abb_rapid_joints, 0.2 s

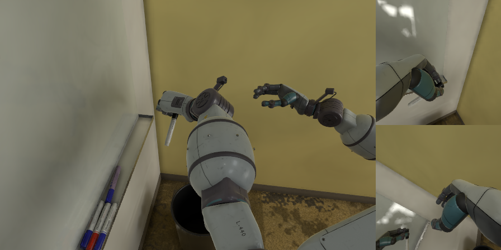R joints 39 11 -26 118 7 -26 96, 711 75 827, 41 91 0, 91 -41 0, 50, tips 21 23 153, 30 93 155, 5 93 154. L joints 72 71 -43 114 29 -52 99, 809 402 855, 49 -36 -80, -77 -61 -20, 12, tips 23 -43 153, 29 -76 154, 6 -75 154. Torso joints 308. Camera 180 822 1427, 61 -46 -64, -60 -80 0
T_ROB_R: MoveAbsJ [39.1,11.3,-26.1,117.8,6.9,-26.3,95.7], vmax, fine, tool0;
T_ROB_R: g_MoveTo 50.0;
T_ROB_R: Set_thumb [21.5,22.9,152.9];
T_ROB_R: Set_index [30.2,93.4,154.6];
T_ROB_R: Set_middle [5.4,93.3,154.1];
T_ROB_L: MoveAbsJ [72.3,70.7,-42.9,113.6,28.6,-51.8,99.0], vmax, fine, tool0;
T_ROB_L: g_MoveTo 12.0;
T_ROB_L: Set_thumb [22.8,-43.1,152.7];
T_ROB_L: Set_index [28.8,-75.8,154.2];
T_ROB_L: Set_middle [5.7,-75.1,154.2];
Set_torso [307.8];

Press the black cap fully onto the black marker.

T_ROB_R: MoveAbsJ [39.1,11.3,-26.1,117.9,6.9,-26.4,95.7], vmax, fine, tool0;
T_ROB_R: g_MoveTo 49.9;
T_ROB_R: Set_thumb [20.8,22.9,152.9];
T_ROB_R: Set_index [30.3,93.4,154.6];
T_ROB_R: Set_middle [5.5,93.0,154.0];
T_ROB_L: MoveAbsJ [77.2,68.2,-46.5,110.9,25.7,-60.4,93.8], vmax, fine, tool0;
T_ROB_L: g_MoveTo 0.0;
T_ROB_L: Set_thumb [25.9,-67.1,143.6];
T_ROB_L: Set_index [29.3,-58.5,148.0];
T_ROB_L: Set_middle [6.5,-66.5,150.5];
